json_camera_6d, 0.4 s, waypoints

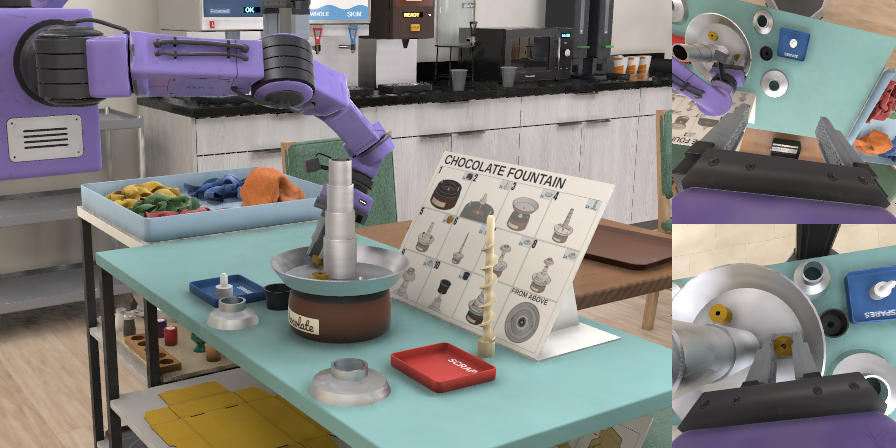R -25 52 1627, -40 91 -9, -59 -18 79, 25. L -93 -324 1718, 0 97 23, -53 -19 83, 94. Base. Camera 537, 0 -97 -23
{"right": {"position": [-0.025, 0.052, 1.627], "rotation": [-0.703, -0.368, -0.608, -0.588, -0.181, 0.789], "gripper": 0.025}, "left": {"position": [-0.093, -0.324, 1.718], "rotation": [-0.849, 0.121, -0.514, -0.529, -0.193, 0.827], "gripper": 0.094}, "base": [0.000, 0.000, 0.000]}

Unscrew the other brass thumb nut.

{"right": {"position": [-0.027, 0.051, 1.628], "rotation": [-0.122, -0.289, -0.950, -0.990, -0.029, 0.136], "gripper": 0.017}, "left": {"position": [-0.093, -0.324, 1.719], "rotation": [-0.849, 0.121, -0.515, -0.529, -0.192, 0.827], "gripper": 0.094}, "base": [0.000, 0.000, 0.000]}
